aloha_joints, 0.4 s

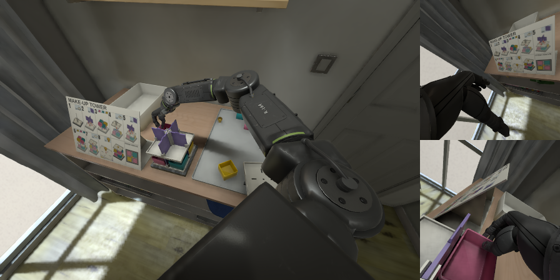R joints 91 32 -114 62 118 -34 -8, 668 -166 163, -9 15 -98, 88 48 -1, 4, tips 12 30 104, 20 46 106, 5 48 105, -8 36 47, -18 35 43. L joints -24 127 29 118 89 -50 57, 504 264 367, 0 0 -100, -100 0 0, 81, tips 13 10 103, 18 -89 104, 3 -90 105, -11 -90 102, -24 -88 86. Torso joints 818. Base. Head -38 49. Camera 116 -47 645, 52 -40 -76, -61 -79 0
[-0.413, 2.224, 0.502, 2.067, 1.553, -0.864, 0.990, 1.00, 0.013, 0.010, 0.103, 0.018, -0.089, 0.104, 0.003, -0.090, 0.105, -0.011, -0.090, 0.102, -0.024, -0.088, 0.086, 1.587, 0.566, -1.983, 1.082, 2.064, -0.597, -0.146, 0.05, 0.012, 0.030, 0.104, 0.020, 0.046, 0.106, 0.005, 0.048, 0.105, -0.008, 0.036, 0.047, -0.018, 0.035, 0.043, 0.818, 0.000, 0.000, 0.000, -0.662, 0.854]

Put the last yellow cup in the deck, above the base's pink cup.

[-0.413, 2.224, 0.501, 2.069, 1.550, -0.864, 0.993, 1.00, 0.013, 0.010, 0.103, 0.018, -0.089, 0.104, 0.003, -0.090, 0.105, -0.011, -0.090, 0.102, -0.024, -0.088, 0.086, 1.708, 0.649, -1.991, 1.197, 2.090, -0.680, -0.165, 0.25, 0.012, 0.023, 0.104, 0.019, 0.056, 0.106, 0.005, 0.055, 0.105, -0.008, 0.034, 0.052, -0.018, 0.034, 0.047, 0.819, 0.000, 0.000, 0.000, -0.660, 0.853]
